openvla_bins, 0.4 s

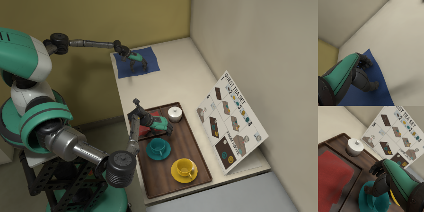R 8 129 1310, 5 66 75, 96 -25 15, 45, tips 15 17 124, 21 77 125, 4 77 125, -12 77 122, -27 80 109. L -134 -240 1710, 5 67 74, -97 20 -12, 56, tips 15 -11 124, 21 -82 125, 4 -82 125, -13 -82 122, -28 -84 109. Base. Camera 1142, -5 -66 -75

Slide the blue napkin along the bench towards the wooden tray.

128 128 128 129 131 131 121 128 128 128 128 128 128 128 128 128 128 128 128 128 128 128 128 128 128 128 128 128 148 128 128 128 128 128 128 128 128 128 128 128 128 128 128 128 128 128 128
